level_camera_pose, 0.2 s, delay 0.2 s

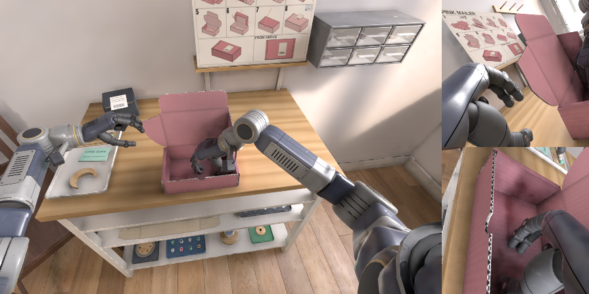R -39 538 413, 1 100 3, -96 0 29, 38, tips 15 20 124, 24 72 125, 6 73 125, -10 40 66, -21 39 60. L -260 449 480, 70 67 24, -54 72 -44, 38, tips 15 -20 124, 24 -73 126, 6 -73 125, -10 -40 66, -21 -39 59. Base. Head -14 46. Camera 1336, 0 72 69, 100 0 0
R490635353501600503404500529038t500500500i500500500m500500500r500500500l500500500 L435612370570567524446572456038t500500500i500500500m500500500r500500500l500500500 B500500500 E500500

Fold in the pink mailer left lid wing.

R490637353501600503404500529037t501500501i500502500m500500499 L441613363567570525444570455038r500501499
